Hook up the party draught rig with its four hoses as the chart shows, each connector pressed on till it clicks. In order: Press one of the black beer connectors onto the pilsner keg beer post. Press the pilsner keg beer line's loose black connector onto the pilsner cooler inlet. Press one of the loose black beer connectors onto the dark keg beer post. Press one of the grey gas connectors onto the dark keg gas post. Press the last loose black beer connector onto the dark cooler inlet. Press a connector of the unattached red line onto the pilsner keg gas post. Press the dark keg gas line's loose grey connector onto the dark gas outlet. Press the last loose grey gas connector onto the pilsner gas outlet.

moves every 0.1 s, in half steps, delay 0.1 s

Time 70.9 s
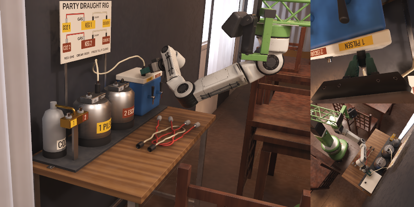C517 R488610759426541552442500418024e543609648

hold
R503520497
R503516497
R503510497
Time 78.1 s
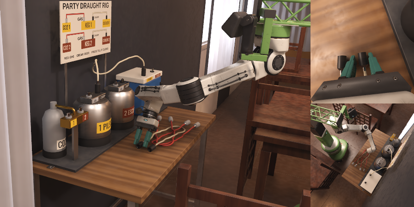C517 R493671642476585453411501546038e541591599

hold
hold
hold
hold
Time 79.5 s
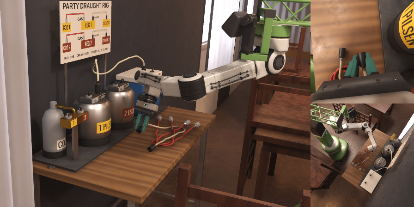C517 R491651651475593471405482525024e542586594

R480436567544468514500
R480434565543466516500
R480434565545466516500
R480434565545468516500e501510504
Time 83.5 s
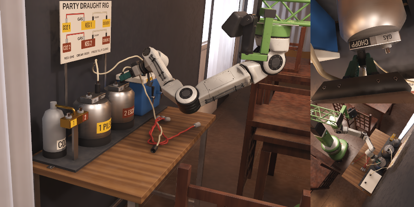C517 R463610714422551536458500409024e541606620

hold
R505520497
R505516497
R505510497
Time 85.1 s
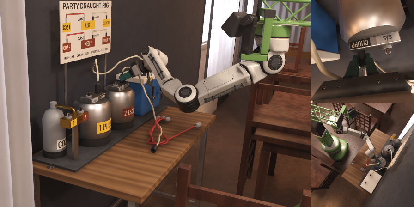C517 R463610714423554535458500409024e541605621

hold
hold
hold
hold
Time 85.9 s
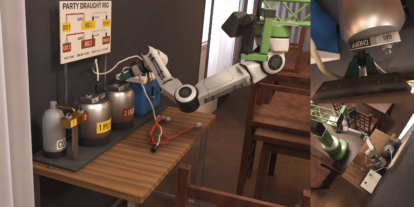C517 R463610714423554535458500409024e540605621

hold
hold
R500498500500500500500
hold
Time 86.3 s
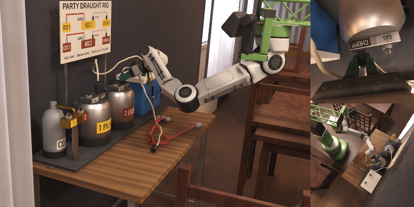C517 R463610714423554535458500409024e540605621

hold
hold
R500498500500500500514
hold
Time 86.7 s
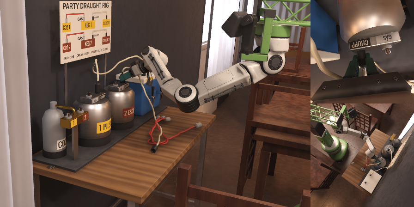C517 R463610714423554535458500409024e540605621

hold
hold
hold
R502500501
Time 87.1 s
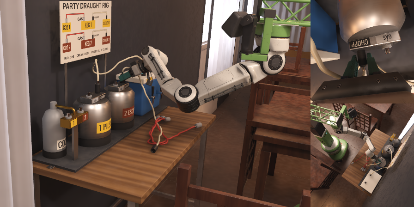C517 R463610714423554535458500409038e540605621

hold
R509492496
R520482489
R533476484502498499500
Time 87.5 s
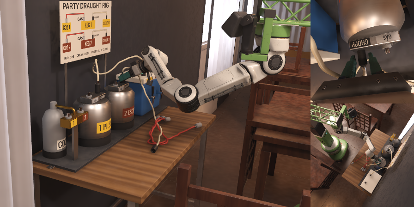C517 R464609714423554536458500409038e541605620

R544478483504494495500
R547490488508486486500
R543506495513478475500
R541520501515472467500e498504531
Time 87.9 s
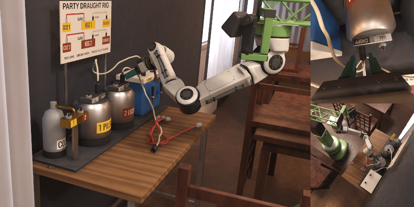C517 R473606711425557533464507407038e542607620

R540526505518468463500e497504534
R540530507519466462500
R540532507519466462500
R540530507519466462500
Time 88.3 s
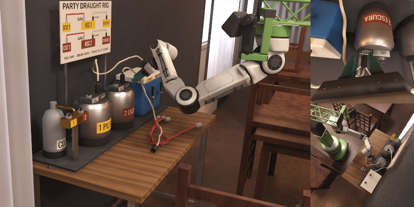C517 R480611711434571526487523404038e542608625

R540530507519466462500
R542528507519466462500
R544528508519466460500
R543530510519466460500
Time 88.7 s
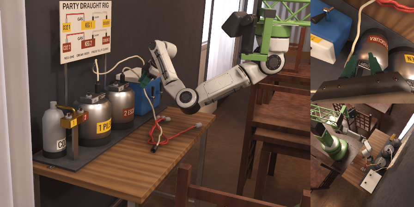C517 R490618713452585522523536410038e544613635

R541528509519466462500
R541526509521466462500
R541526509521466462500e513518512
R541528511519466462500e507510498
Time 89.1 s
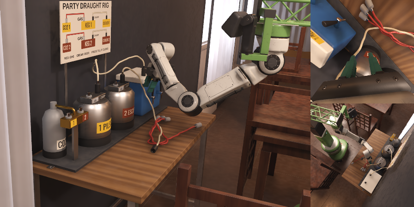C517 R499624715472593526555537425038e547618639

R541526511519466462500e503506488
R542524512519468462500e507508483
R542522512521468462500e510512480
R541524511521466462500e513518481
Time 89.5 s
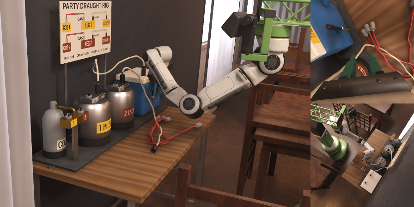C517 R508629717491594534580527446038e549619636

R539524510519466462500e523530490
R536528512518470463500e534538499
R530534512517472467500
R519536507513478475500
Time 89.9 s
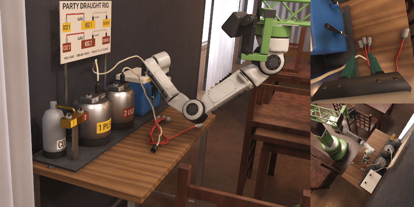C517 R515635719507588546595509470038e555627635

R510534503509486484500
R504522501504492493500
hold
hold
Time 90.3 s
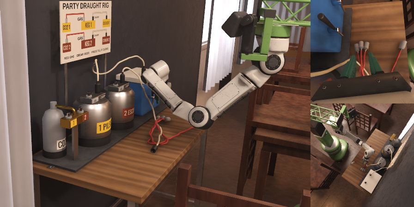C517 R517641720511585552598500480038e559631635

R500500500500500500500
hold
hold
hold
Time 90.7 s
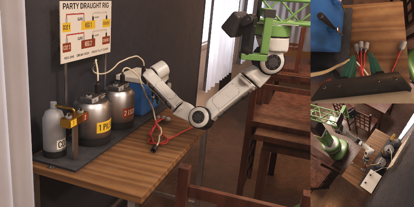C517 R517641720511585552598500480038e559631635

hold
hold
hold
hold
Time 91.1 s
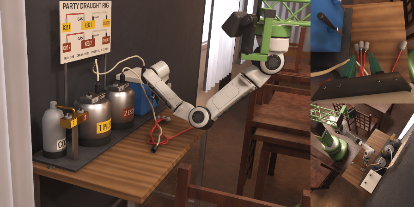C517 R517641720511585552598500480038e559631635

hold
hold
hold
hold
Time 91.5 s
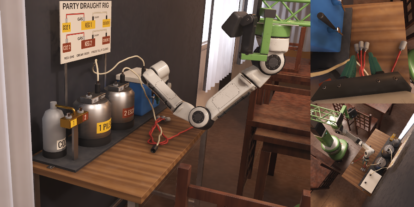C517 R517641720511585552598500480038e559631635

hold
hold
hold
hold
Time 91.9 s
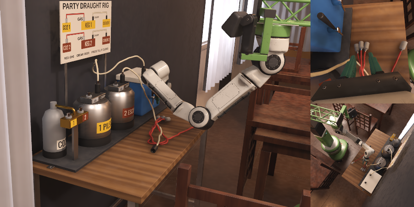C517 R517641720511585552598500480038e559631635

hold
hold
hold
hold
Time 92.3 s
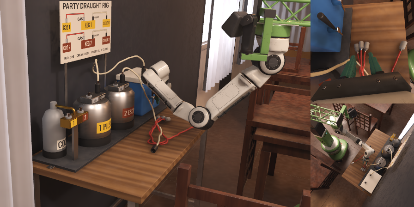C517 R517641720511585552598500480038e559631635

hold
hold
hold
hold
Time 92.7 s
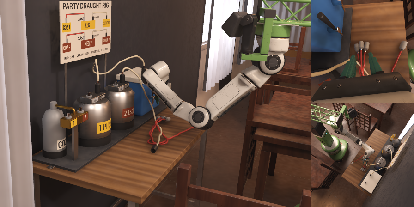C517 R517641720511585552598500480038e559631635

hold
hold
hold
hold
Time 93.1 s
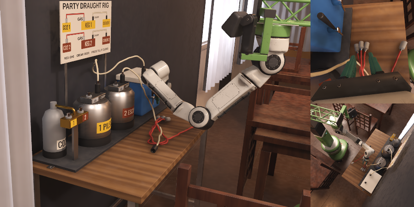C517 R517641720511585552598500480038e559631635

hold
hold
hold
hold
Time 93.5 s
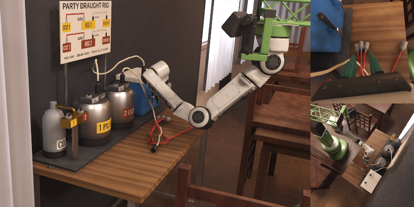C517 R517641720511585552598500480038e559631635

hold
hold
hold
hold
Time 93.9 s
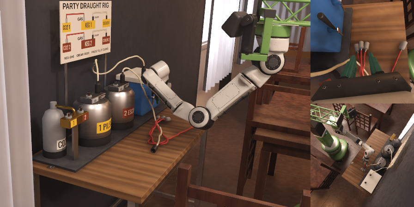C517 R517641720511585552598500480038e559631635

hold
hold
hold
hold
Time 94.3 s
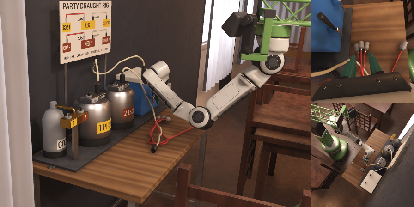C517 R517641720511585552598500480038e559631635

hold
hold
hold
hold
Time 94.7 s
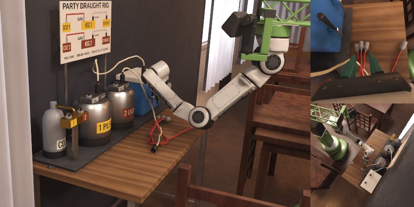C517 R517641720511585552598500480038e559631635

hold
hold
hold
R502520521500506500478
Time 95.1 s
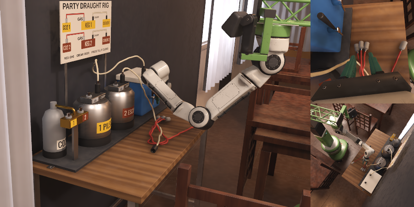C517 R517641720511585552598500480038e559631635

R505540543500512500500
R509554558500518500500
R508556562502518501500
R508560562502516501500
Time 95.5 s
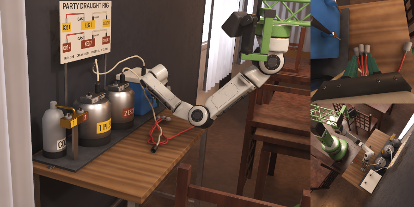C517 R518648728515585551596499472025e559630639

R506558553500514500500
R505554535499510502500
R504546518
R503534505
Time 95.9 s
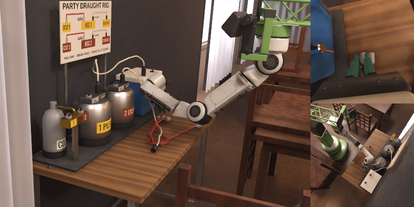C517 R520661738521585549593499462016e558629647

R500520500
R500508500
R500502500500500500528
R500502500
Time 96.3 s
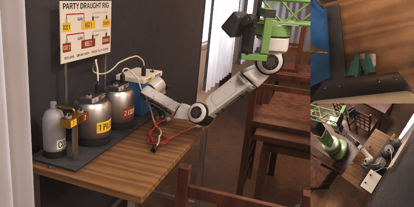C517 R520666739520585549592500462016e560630647

hold
R500502500
hold
hold
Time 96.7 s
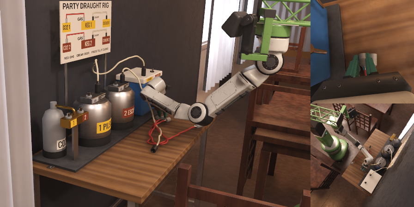C517 R520666739520585549592500462031e560630647

hold
hold
hold
R500502500
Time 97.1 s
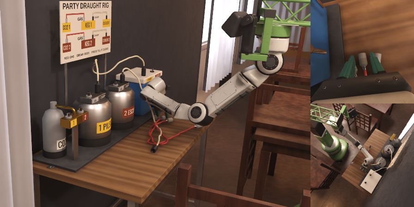C517 R520666739520585549592500462044e560630647

hold
R502502501
hold
hold
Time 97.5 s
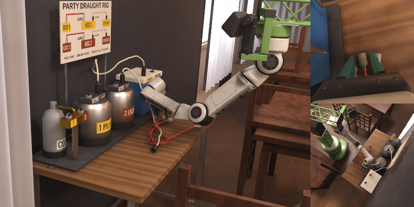C517 R520666739520585549592500462044e560630647

hold
hold
hold
R500502500500500500487
hold
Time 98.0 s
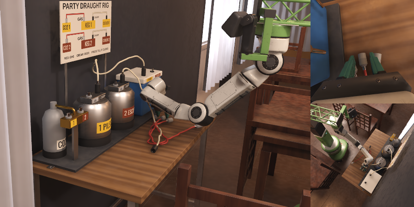C517 R520666739520585549592500462044e560630647

hold
hold
hold
R500498500
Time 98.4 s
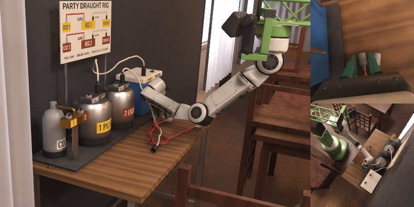C517 R520667739520585549592500462031e560630647

R500500500500498500500
R500508500500496500500
R500516500500494500500e504506493
R500518500e504504493
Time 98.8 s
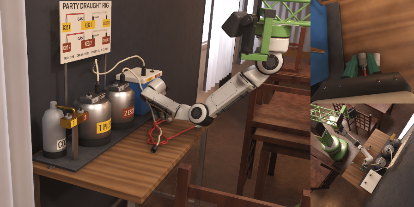C517 R520668739519585549593500464031e561631647

R499516498500498500500
R501510498
R500506500
hold
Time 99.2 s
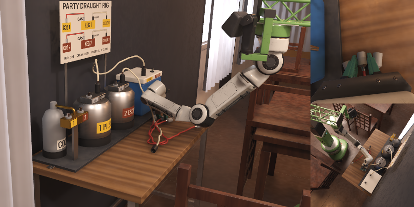C517 R520671739519585550594500465031e561631646

hold
R500498500500500500469
hold
hold
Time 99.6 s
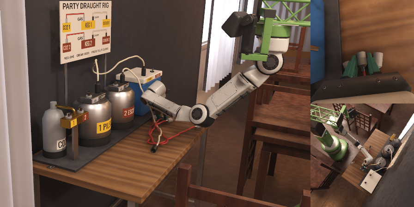C517 R520671739519585549594500465031e561631646

hold
hold
hold
hold
hold
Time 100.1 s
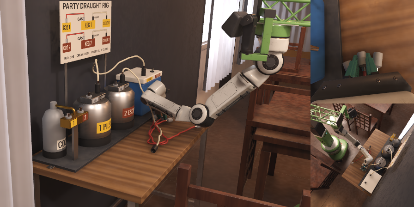C517 R520671739519585549594500465023e561631646

R500482500499502502500
R501462498498504506500
R497442489494510513500
R494432476490516520500
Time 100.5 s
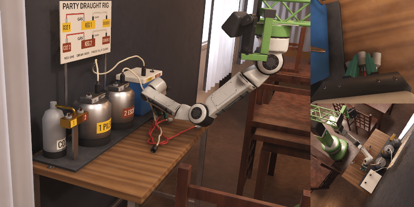C517 R520664738516586548592504462023e559630646

R489428458486522529500
R485434442484528535500
R478436436481532538500e467470460
R470438436479534540500
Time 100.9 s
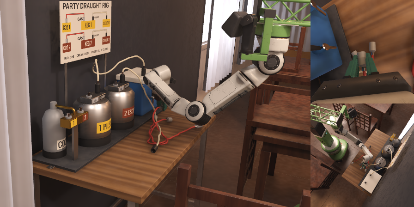C517 R516650727502593536580520444023e554626639

R460438440478534542500
R451438443480534542500
R444438447480534542500
R441438449480534542500
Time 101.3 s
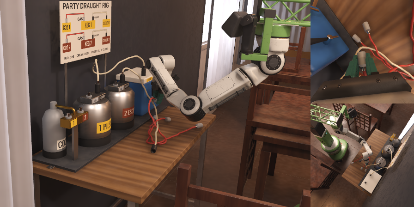C517 R506637715480595525555532423023e547617631

R443438451480532542500e468448456
R442436453480532542500
R442436455480532542500
R439436457481532540500
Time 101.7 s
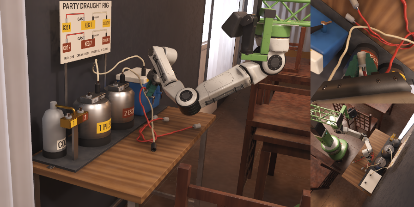C517 R494624706457588520525533409023e541607622

R434438459480532542500
R431438465480534542500
R427442470480534542500e495460451
R424442475482532543500e496460453
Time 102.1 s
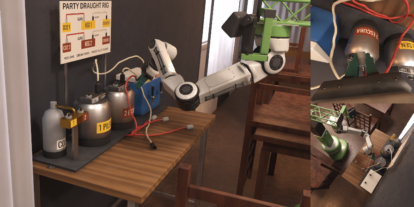C517 R480611698437574521493522403023e539599612

R423448479483532541500
R425456486483530539500
R431476496487524532500
R438494506492518523500
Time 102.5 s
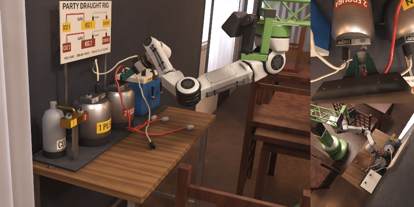C517 R464603695424558528469505405023e539594606

R454506510494510515500e496496505
R470510512495506509500
R485506508
hold
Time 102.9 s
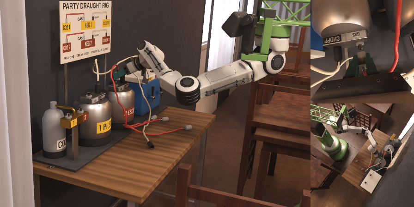C517 R456604697421554530464499407023e539593607

hold
hold
hold
hold
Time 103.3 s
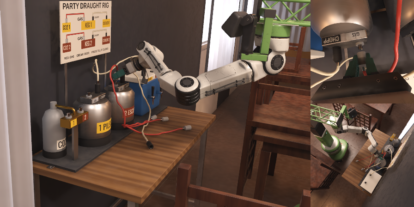C517 R456604697421554531463499407023e538593607

hold
R500502500
R502508501502500501500
R502512501
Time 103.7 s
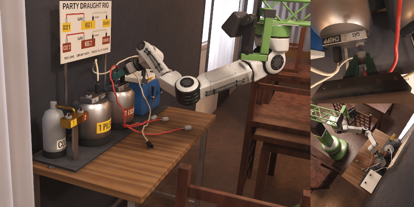C517 R456605698421553531464500407023e539594607

R500510500
R500508500
R502510499
R502510499
